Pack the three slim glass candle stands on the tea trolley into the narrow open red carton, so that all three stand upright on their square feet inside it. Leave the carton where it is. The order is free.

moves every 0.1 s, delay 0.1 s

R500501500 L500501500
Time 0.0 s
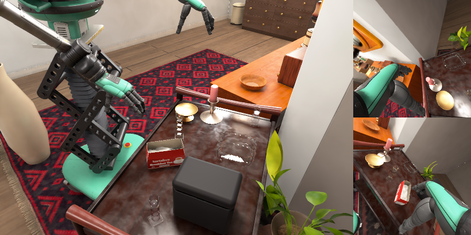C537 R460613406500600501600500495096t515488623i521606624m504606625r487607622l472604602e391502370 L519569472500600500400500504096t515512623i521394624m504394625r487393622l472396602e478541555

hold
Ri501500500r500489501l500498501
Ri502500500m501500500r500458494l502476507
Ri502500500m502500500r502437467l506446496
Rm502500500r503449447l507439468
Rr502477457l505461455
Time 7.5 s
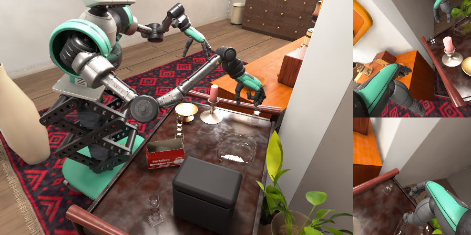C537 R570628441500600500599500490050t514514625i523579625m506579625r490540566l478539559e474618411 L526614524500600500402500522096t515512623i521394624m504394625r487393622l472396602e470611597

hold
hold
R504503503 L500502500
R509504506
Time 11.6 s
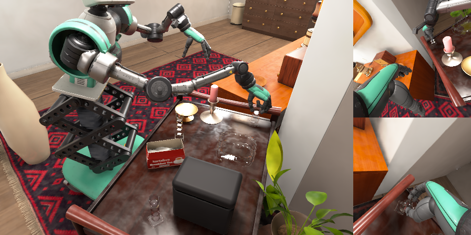C537 R588651460500600499599500483023t515529624i524566625m506567625r490540563l479539557e484612433 L525615524500600500402500522096t515512623i521394624m504394625r487393622l472396602e470611597

Rl500500498
R500499500t501513496r500500497l500500498
R499494500l500500498
R499486500t501514496r500501497l500501498
R498478499500499499500i499493498m500493497l500501498
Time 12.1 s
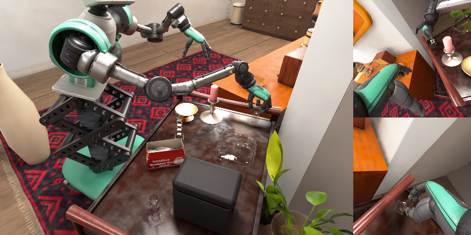C537 R588650460500600499599500483022t515529624i523566625m506567625r490540560l479540554e484612433 L526615524500600500402500522096t515512623i521394624m504394625r487393622l472396602e470611597

R493474496500498500500m500492497r500501498l500501498
R484475491500497500500t501516495i499492498
R474479485500496500500r499501499l500501499
R463485479500496501500m500492497e482517463
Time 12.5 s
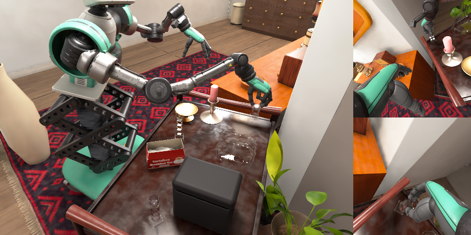C537 R585640458500600499599500486022t515529624i523566625m506567625r490541557l478541551e483612429 L526615524500600500402500522096t515512623i521394624m504394625r487393622l472396602e470611597

R455489474500496501500r500501499
R451493472500496501500
R451494471500495501500
R451495472500495502500
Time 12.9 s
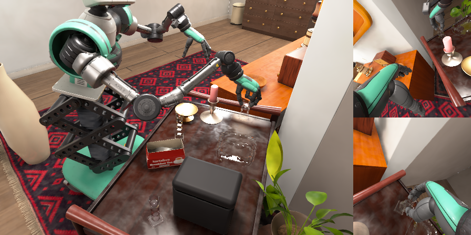C537 R569635448501600499600499491022t515530624i524566625m506567625r490542556l478542551e474620414 L526615524500600500402500522096t515512623i521394624m504394625r487393622l472396602e470611597

R451494472500495502500
R451495471500495501500
R451494471500495501500
R451494471500495502500
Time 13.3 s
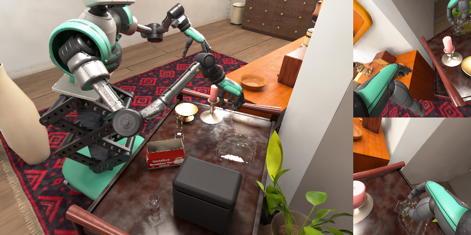C537 R550632436501600499600499497022t515529624i524566625m506567625r490542556l478542551e459625399 L526615524500600500402500522096t515512623i521394624m504394625r487393622l472396602e470611597

R451494472500495502500
R451495471500495501500
R452494472500496501500
R452494471500496502500
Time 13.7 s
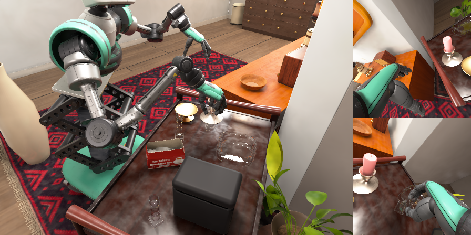C537 R531629424501600500600499504022t515529624i524566625m506567625r490542556l478542551e442625387 L526615524500600500402500522096t515512623i521394624m504394625r487393622l472396602e470611597

R452494472500495502500e453498489
R452494472500495501500e454505499
R453494472500495501500
R455495472500496501500
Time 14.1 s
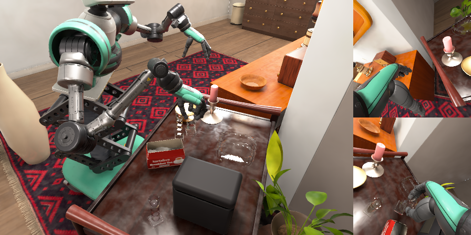C537 R511626412501600500600499510022t515530624i524566625m506567625r490542556l478542551e422625383 L526615524500600500402500522096t515512623i521394624m504394625r487393622l472396602e470610597

R461497475500496501500
R467501479500497502500
R477505485500498502500
R487508491500498501500
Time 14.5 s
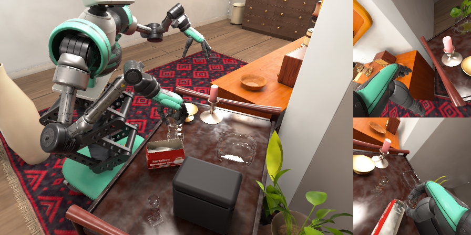C537 R495625402501600500599499515022t515529624i524566625m506567625r490542556l478542551e408631389 L525615524500600500402500522096t515512623i521394624m504394625r487393622l472396602e470611597

R495508496
hold
hold
hold
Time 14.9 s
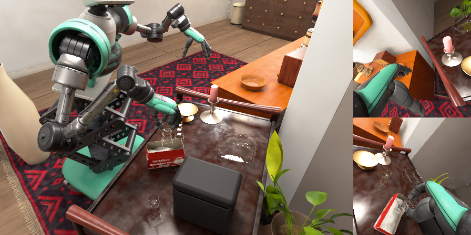C537 R492627400501600500599499516022t515530624i524566625m506567625r490542556l478542551e404633392 L525615524500600500402500522096t515512623i521394624m504394625r487393622l472396602e470611597

hold
hold
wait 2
R497502501500501500500
R494504501500502500500
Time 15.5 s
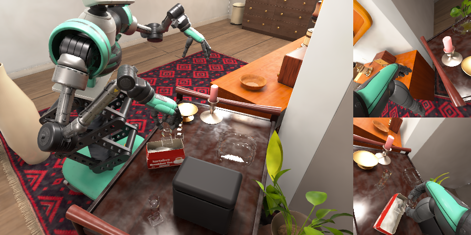C537 R492627400500600500599500516022t515530624i524566625m506567625r490542556l478542551e404632392 L525615524500600500402500522096t515512623i521394624m504394625r487393622l472396602e470611597

R494507501
R497511500
R500516500
R500521500
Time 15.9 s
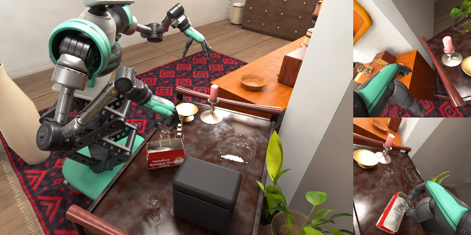C537 R490629400500600500599500515022t515530624i524566625m506567625r490542556l478542551e401634394 L525615524500600500402500522096t515512623i521394624m504394625r487393622l472396602e470611597

R500526501
R500528500
R500529500
R500529500
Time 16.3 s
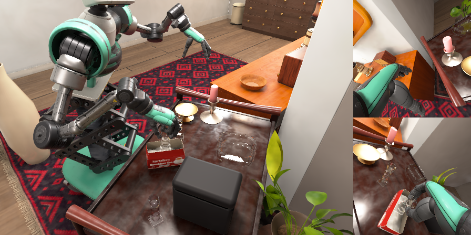C537 R490639400500600500599500514022t515530624i524566625m506567625r490542556l478542551e396635399 L525615524500600500402500522096t515512623i521394624m504394625r487393622l472396602e470611597

R500524500
R500517500
R500509500
hold
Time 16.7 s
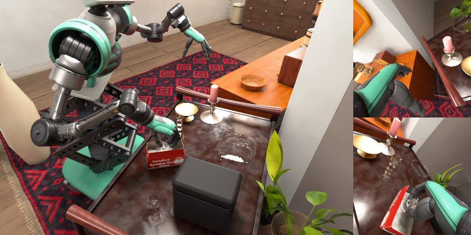C537 R490648400500600500599500514022t515530624i524566625m506567625r490542556l478542551e392636403 L525615524500600500402500522096t515512623i521394624m504394625r487393622l472396602e470611597

hold
hold
hold
Rt502515496m500491497r499501500
R500503500
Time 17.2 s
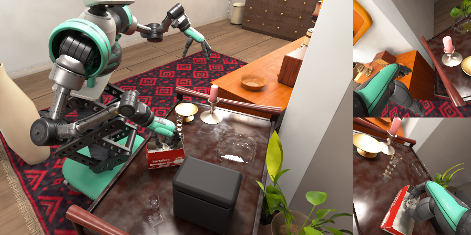C537 R490649400500600500599500514022t515529624i524566625m506567625r490542556l478542551e391636403 L525615524500600500402500522096t515512623i521394624m504394625r487393622l472396602e470611597

R500505500
R500507500
R500507500
R500500500
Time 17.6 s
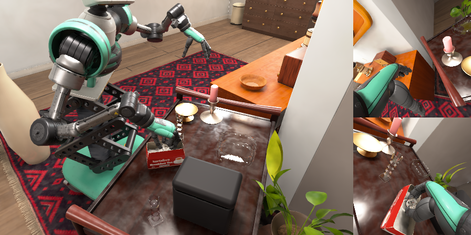C537 R490650400500600500599500514022t516529624i524566625m506566625r490543556l478542551e391636404 L525615524500600500402500522096t515512623i521394624m504394625r487393622l472396602e470611597

hold
hold
hold
R499501500
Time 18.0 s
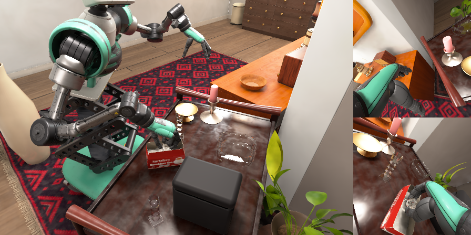C537 R490650400500600500599500514022t516529624i524566625m506566625r490543556l478542551e391636404 L526615524500600500402500522096t515512623i521394624m504394625r487393622l472396602e470611597

hold
Rt500511497i499495499m500495498
R500502500t500502500i500499500m500499500
Rt500499500i500501500m500501500
Rt500499500i500501500m500501500
Rt500498500i500502500m500502500
Rt500498500i500503500m500503500
Rt500492500i500507500m500507500r500499502l500499501
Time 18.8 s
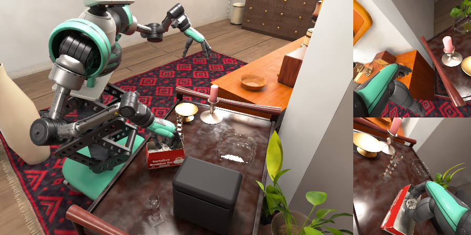C537 R490650400500600500599500514026t516527625i524568625m506568625r490543556l478542551e391636404 L525615524500600500402500522096t515512623i521394624m504394625r487393622l472396602e470611597

Rt499492500i500507500m500507500r500498504l500500503
Rr500499503l500499503
Rr500499506l501498506
hold
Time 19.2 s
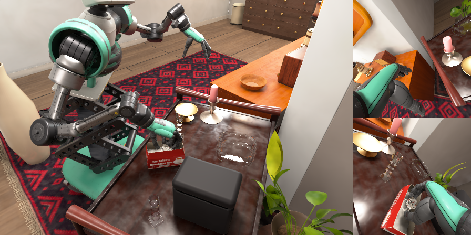C537 R490650400500600500599500514041t516519625i524575625m506576625r490541559l478541553e391636404 L525615524500600500402500522096t515512623i521394624m504394625r487393622l472396602e470611597

Rr500499505l500500503
Rr500500502l500500502
Rr500500502
hold
hold
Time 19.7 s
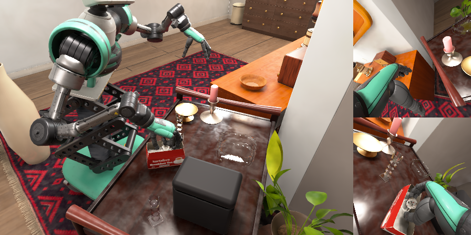C537 R490650400500600500599500514043t516518625i524576625m506576625r490540566l478539559e391636404 L525615524500600500402500522096t515512623i521394624m504394625r487393622l472396602e470611597

R500497500
R499491500t499499500i500501500
R499480500500501500500t499496500i500504500m500503500
R499469500500503500500
R499458497500508500500
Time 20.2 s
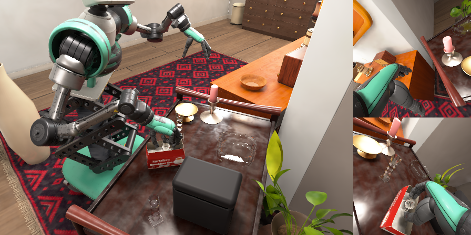C537 R490646400500600500599500514045t515517625i524577625m506577625r490540566l478539559e392636402 L525615524500600500402500522096t515512623i521394624m504394625r487393622l472396602e470611597

R499451493500514500500
R499452486500519500500
R498459479500521500500e525484473
R497470470501521500500e511479473
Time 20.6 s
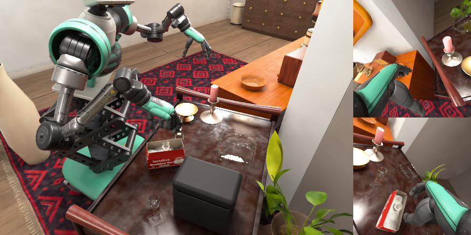C537 R490627398500600500600500497050t515514625i524579625m506579625r490540566l478539559e402634394 L525615524500600500402500522096t515512623i521394624m504394625r487393622l472396602e470611597

R497480462500521500500e504481479
R497490453500521500500e502488487
R497496446500520499500e502493493
R496500442500520500500
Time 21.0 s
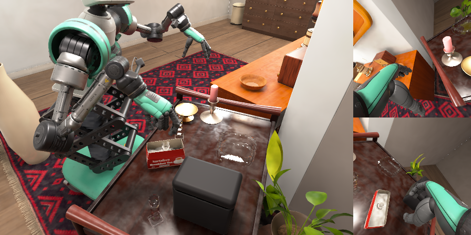C537 R488618383500600500595500468050t515514625i524579625m506579625r490540566l478539559e404628387 L525615524500600500402500522096t515512623i521394624m504394625r487393622l472396602e470610597

R496501440499520500500
R496502440499520500500
R496505442499520499500
R497512449499520499500
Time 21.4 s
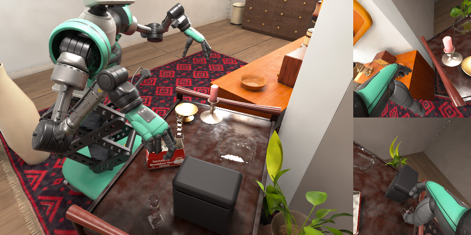C537 R486618360500600501582500443050t515514625i524579625m506579625r490540566l478539559e405626385 L525615524500600500402500522096t515512623i521394624m504394625r487393622l472396602e470611597

R497521459499520500500
R498530471499519500500
R499536482499517500500
R500533492499513500500
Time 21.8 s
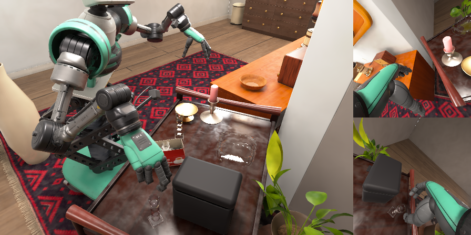C537 R485625343500600501564501423050t515514625i524579625m506579625r490540566l478539559e405626385 L525615524500600500402500522096t515512623i521394624m504394625r487393622l472396602e470611597

R500525498499508500500
R500514500499504499500
hold
hold
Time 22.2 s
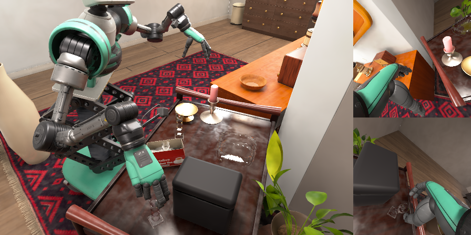C537 R485635340500600500553500415050t515514625i524579625m506579625r490540566l478539559e403629388 L525615524500600500402500522096t515512623i521394624m504394625r487393622l472396602e470611597

hold
hold
R499505502500501501500
R499509504500502501500
R499516504500502501500
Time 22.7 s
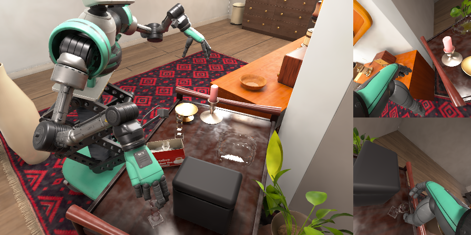C537 R484636341500600500552500414050t515514625i524579625m506579625r490540566l478539559e403629389 L525615524500600500402500522096t515512623i521394624m504394625r487393622l472396602e470611597

R499520504500502500500t500504500i500497500m500497500e494502504
R499519502t500506500i500495500m500495500
R499514501t500506500i500495500m500495500
R500508500t500505500i500495500m500495500
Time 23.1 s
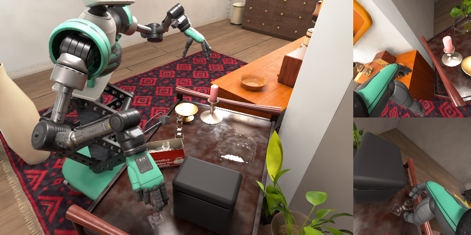C537 R484643342500600500550500413042t515518625i524576625m506575625r490540566l478539559e400631391 L525615524500600500402500522096t515512623i521394624m504394625r487393622l472396602e470611597

Rt500505500i500495500m500495500
Rt500505500i500495500m500495500
Rt500505500i500495500m500495500
Rt500505500i500495500m500494500
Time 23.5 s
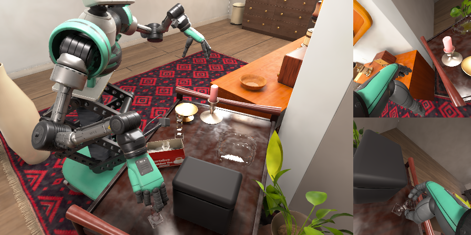C537 R484644342500600500550500413031t515524625i524570625m506570626r490540566l478539559e400631391 L525615524500600500402500522096t515512623i521394624m504394625r487393622l472396602e470611597

Rt500506500i500495500m500494500
Rt500501500i500495500m500500499
Ri500495500m500500499
Rt500504499i500499500m500498499
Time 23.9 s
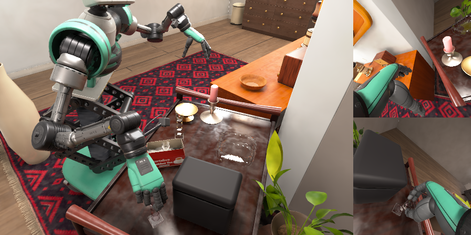C537 R484644342500600500550500413025t515526625i524564626m506568626r490540566l478539559e400631391 L525615524500600500402500522096t515512623i521394624m504394625r487393622l472396602e470611597

Rt501511498i499498499m500494499r500500499l501500500
Rt501516496i499496498m500492498r500500497l501500497
Ri499494498
Rm499491497r500500497
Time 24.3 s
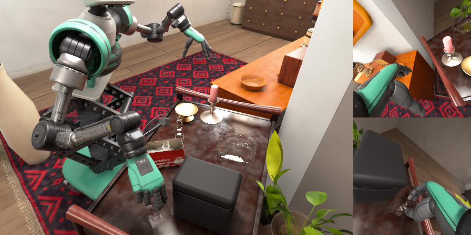C537 R484644342500600500550500413022t515528625i524564625m507567626r490540564l479540558e400631391 L525615524500600500402500522096t515512623i521394624m504394625r487393622l472396602e470611597

Rt501514496r500500497l501501498
Ri499494498l501501498
R499498500t501515496i499493498r500500497l500500498
R499493500l500500498
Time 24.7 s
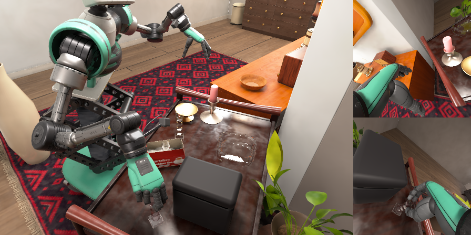C537 R484644342500600500550500413022t515529625i524564625m506567626r490540561l479540555e400631391 L525615524500600500402500522096t515512623i521394624m504394625r487393622l472396602e470611597

R500485500500498500500m500490497r500501497l500500498
R500477501500495500500t501516495l500501498
R501470504500490501500t501517495i499493498r500501498l500501498
R501466507500485501500t501519494i499492498m500489496r500501498
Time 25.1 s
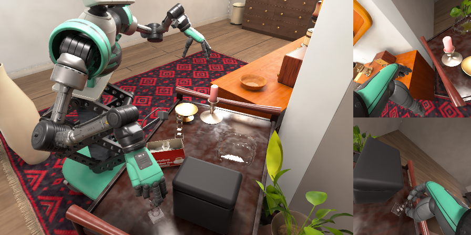C537 R484637342500600500553500415021t515529625i524563625m506567626r490541558l478541552e401630390 L525615524500600500402500522096t515512623i521394624m504394625r487393622l472396602e470611597

R502466512500481501500l500501499
R503470518500479500500r500501499
R505474525500479500500r500501499
R507478531500479501500
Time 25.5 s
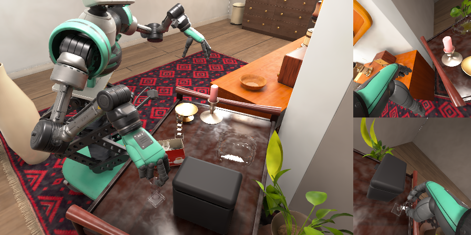C537 R485624348500600500574500433021t515529625i524563625m506567626r490542556l478542551e403626386 L525615524500600500402500522096t515512623i521394624m504394625r487393622l472396602e470611597

R509483537500479501500
R510487542501479501500
R511492548501479500500
R512496552501479500500
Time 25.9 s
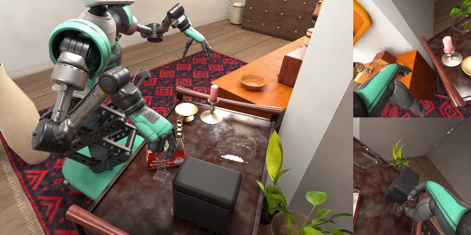C537 R490617363499600500590500457021t515529625i524563625m506567626r490543556l478542551e406624383 L525615524500600500402500522096t515512623i521394624m504394625r487393622l472396602e470611597

R513499554501479500500
R513500553501479501500e509491492
R513501553501479501500e510490490
R512502553501480500500
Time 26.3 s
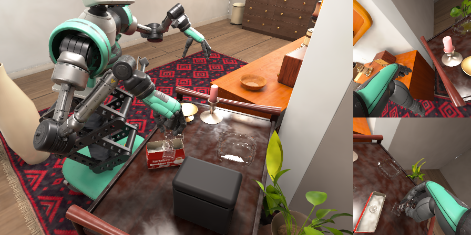C537 R495615384499600499599501485021t515529625i524563625m506567626r490543556l478542551e409623382 L526615524500600500402500522096t515512623i521394624m504394625r487393622l472396602e470611597

R511505546501482500500
R508507534501485500500
R505509520501488500500
R502508509501492499500
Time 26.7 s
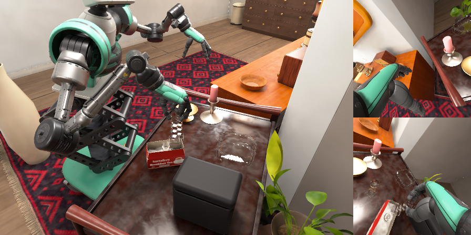C537 R499617401499600499600501509021t515529625i524563625m506567626r490543556l478542551e412620379 L526615524500600500402500522096t515512623i521394624m504394625r487393622l472396602e470611597

R501506502501495500500
hold
hold
hold
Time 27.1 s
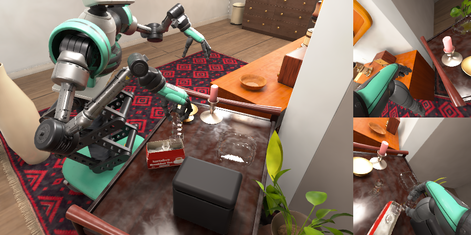C537 R500619402499600500599501515021t515529625i524563625m506567626r490543556l478542551e412621380 L525615524500600500402500522096t515512623i521394624m504394625r487393622l472396602e470611597

hold
hold
hold
Rt500518495
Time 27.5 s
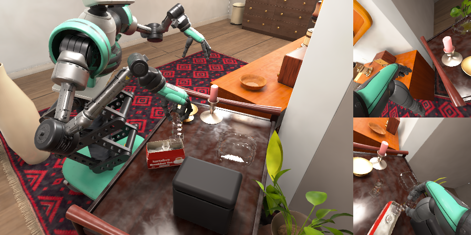C537 R500619402499600500599501515021t515529625i524563625m506567626r490543556l478542551e412621380 L525615524500600500402500522096t515512623i521394624m504394625r487393622l472396602e470611597

hold
hold
R502502501
R504504502500501499500
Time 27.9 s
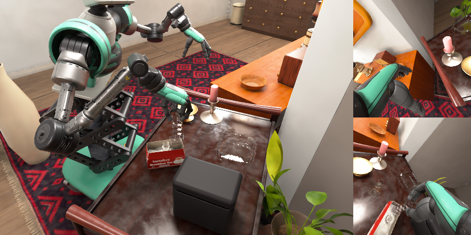C537 R500619402499600500599501515021t514529625i524563625m506567626r490543556l478542551e412621380 L525615524500600500402500522096t515512623i521394624m504394625r487393622l472396602e470611597

R503508501
R501511500
R500515500
R500520500
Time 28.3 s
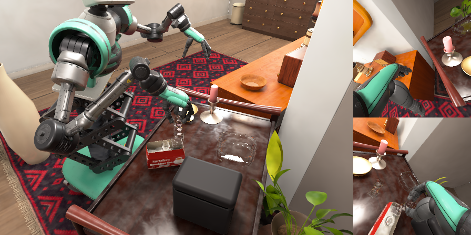C537 R501622402500600500599500514021t514529625i524563625m506567626r490543556l478542551e411622380 L525615524500600500402500522096t515512623i521394624m504394625r487393622l472396602e470611597

R500525501
R502532500
R503535500t502519495i499497499
R503533499t501516495i499498500
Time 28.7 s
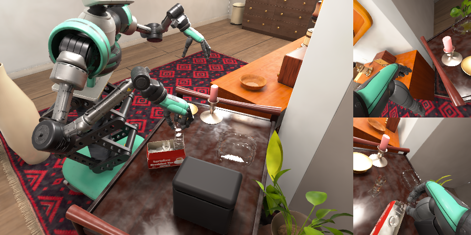C537 R501629402501600500599499514013t516532624i523556623m506564623r490543556l478542551e407625383 L525615525500600500402500522096t515512623i521394624m504394625r487393622l472396602e470611597

R502536499
R501525499t500514495
R499511500t500506498i500497499m500496499
Rm500497500
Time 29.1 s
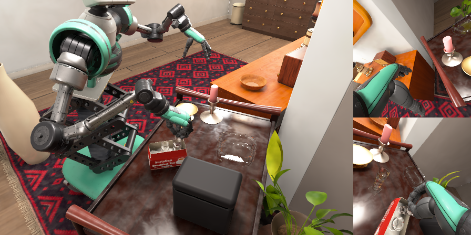C537 R502640402500600500599500514000t516546620i523556624m506557622r490543556l478542551e404628387 L526615524500600500402500522096t515512623i521394624m504394625r487393622l472396602e470611597

R500500500500499500500
Rt501505499i499496499m500497500
hold
R500501500t499491504i501503502m500502503r500498510l501497509
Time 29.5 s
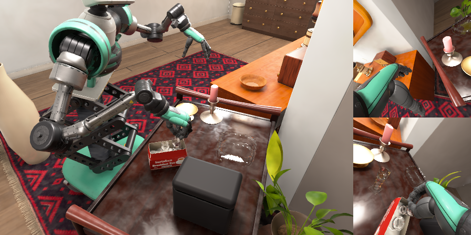C537 R502640402500600500599500515000t516546621i523556624m506555623r490543556l478542551e403627387 L525615524500600500402500522096t515512623i521394624m504394625r487393622l472396602e470611597

Rt499495503i501499501m500499502
R500501501t499484503i501508501m500509502
R500500502t500483501i500512500m500514500l500500502
R500499502t500480500i500518500m500515499
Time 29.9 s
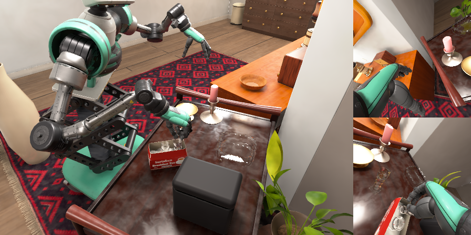C537 R502640403500600500599500515009t515536624i524560625m506560626r490541566l479539560e403627387 L525615524500600500402500522096t515512623i521394624m504394625r487393622l472396602e470611597

R500498503t500482500i500517500m500517500
R501497503i500511500m500511500
R501497502
R500496501
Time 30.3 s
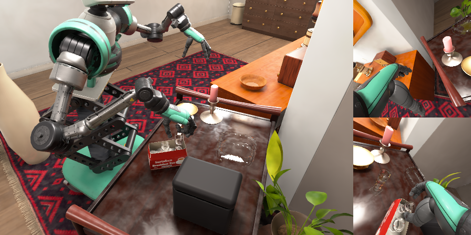C537 R502638404500600500599500515048t515515624i524579625m506578625r490541566l479539560e404627386 L525615524500600500402500522096t515512623i521394624m504394625r487393622l472396602e470611597

R500495500
R500494499
R499495497
R498496497
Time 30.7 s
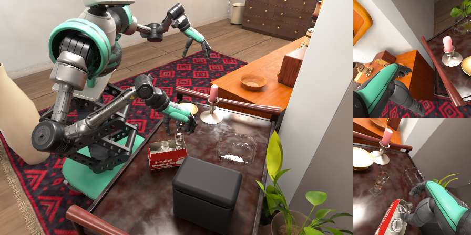C537 R502636403500600500599500515050t515514624i524579625m506579625r490541566l479539560e405626385 L525615524500600500402500522096t515512623i521394624m504394625r487393622l472396602e470611597

R498497497
hold
R500500499
hold
